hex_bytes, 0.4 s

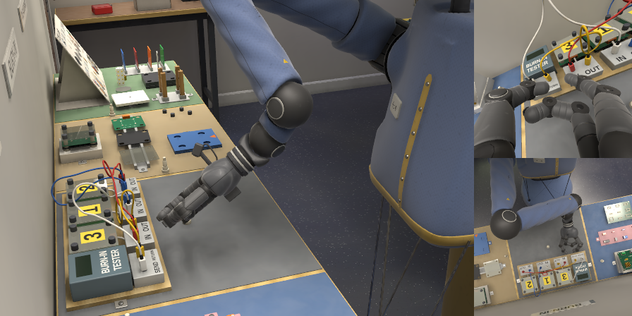R -164 622 1035, -79 57 -21, 2 37 93, 0, tips 0 -18 164, 15 30 178, -15 -25 119. Base. Camera 720, -2 42 91, 100 4 0

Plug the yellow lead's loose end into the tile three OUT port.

6C75D28B16A9917974FFF800800800800800800800800800800800800
